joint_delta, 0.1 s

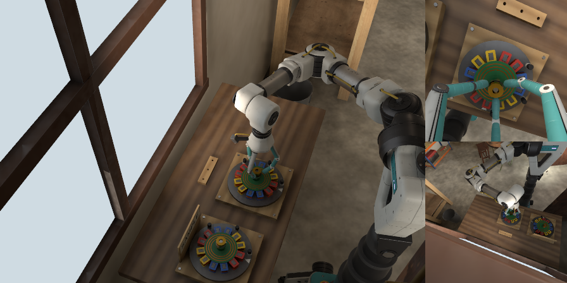R joints 69 56 -67 118 -101 99 -11, 414 -191 94, 0 -1 -100, -35 -94 1, 35, tips 0 -24 199, 20 12 199, -21 11 200. Torso joints 357. Base. Camera 386 757 1386, 12 -63 -77, -98 -18 0

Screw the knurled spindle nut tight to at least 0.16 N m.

R513506484500508487097500t500500500i500500500m501500500 B500500500
